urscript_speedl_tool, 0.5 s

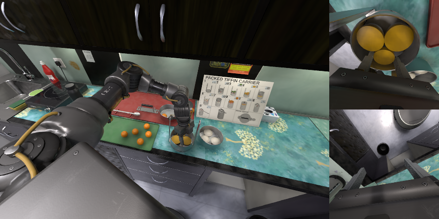R 605 330 -108, 0 100 0, -84 0 54, 110. L 124 605 375, 18 96 -21, 75 0 66, 57. Base. Head 33 44. Camera 657, 0 69 72, 100 0 0

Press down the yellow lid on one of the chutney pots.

speedl(in_tool([0.000, 0.000, 0.000, 0.00, 0.00, 0.00]), a=5) # right
rq_move(0) # right
speedl(in_tool([-0.005, 0.000, 0.001, 0.00, 0.00, 0.00]), a=5) # left
rq_move(147) # left
set_base([0.000, 0.000, 0.000])
set_head([0.00, 0.00])
